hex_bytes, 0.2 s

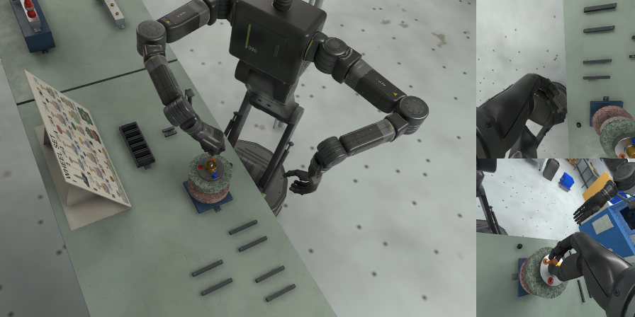R 46 1223 862, 0 100 0, 100 0 -8, 7, tips 15 34 124, 24 55 125, 7 58 125, -10 43 56, -22 42 51. L 316 1247 769, -68 66 32, -56 -75 34, 40, tips 15 -19 124, 21 -74 125, 4 -75 125, -12 -75 122, -28 -77 109. Base. Camera 2294, 9 82 56, 99 -11 0

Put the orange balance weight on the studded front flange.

7EA85F8C68058007B6FFF8008008008008008008008008008008008008008008007FE7FD7FD800800800953800800800800800800800800800800800800800800800800800800
